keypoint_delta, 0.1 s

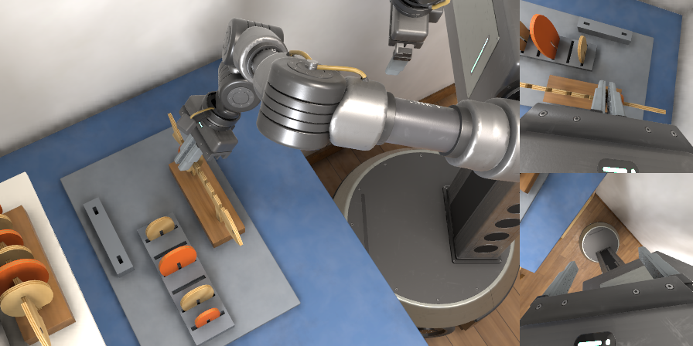R 219 889 677, -1 97 23, 9 -23 97, 110. L -128 1153 585, -50 82 -28, -49 0 87, 6. Base. Camera 1277, 1 90 44, 100 -1 0

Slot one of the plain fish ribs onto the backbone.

R499500500501500499500500499 L500502500492500512507500486 B500500500
